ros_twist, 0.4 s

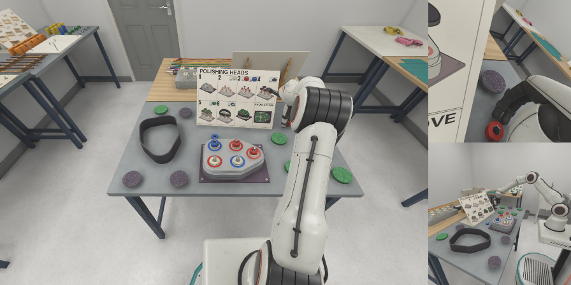R 776 -283 21, 0 0 -100, 59 -81 0, 46, tips 21 33 177, 34 100 178, 9 100 178, -14 57 94, -31 55 84. Base. Camera 21 153 713, 66 -2 -75, -3 -100 0

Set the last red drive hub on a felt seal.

twist: {linear: {x: 0.000, y: 0.000, z: 0.000}, angular: {x: 0.00, y: 0.00, z: 0.00}}
gripper: {position: 0.034}
thumb: {thumb_x: 0.002, thumb_y: 0.013, thumb_z: 0.000}
index: {index_x: 0.000, index_y: -0.014, index_z: 0.000}
middle: {middle_x: 0.000, middle_y: -0.010, middle_z: 0.000}
ring: {ring_x: 0.000, ring_y: 0.000, ring_z: 0.000}
little: {little_x: 0.000, little_y: 0.000, little_z: 0.000}
cmd_vel: {linear: {x: 0.000, y: 0.000}, angular: {z: 0.000}}
